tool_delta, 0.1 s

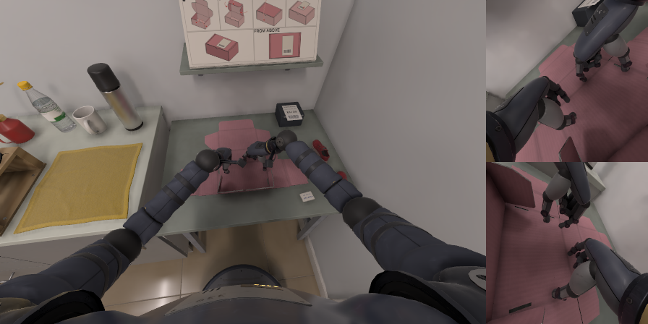R 50 656 469, -1 100 1, -88 -1 48, 57, tips 16 -4 124, 14 93 125, 6 44 71, -10 40 64, -22 40 58. L -61 636 441, 9 100 4, -14 5 -99, 14, tips 16 -25 124, 16 -65 123, 6 -44 71, -9 -40 63, -21 -39 57. Base. Head -3 54. Camera 672, 0 81 59, 100 0 0

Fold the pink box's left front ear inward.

R500494517501501500485t500507501i501497500m500500500r500500500l500500500 L482480498502502518490t500502497i501496494m500500500l501499500 B500500500 E499500
